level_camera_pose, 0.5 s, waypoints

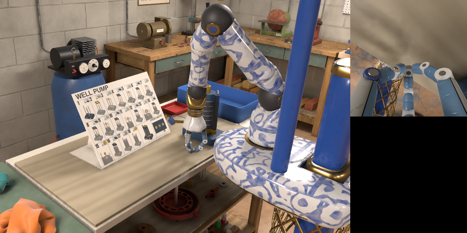R 100 678 1245, 0 100 0, 55 0 84, 13, tips 0 -14 146, 12 7 145, -13 7 145. Base. Camera 737, 2 40 92, 100 -4 0
R525669561500600500555500584013t500500500i500500500m500500500 B500500500

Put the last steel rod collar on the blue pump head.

R539627582500600500563500578000t500506497i491494495m508495496
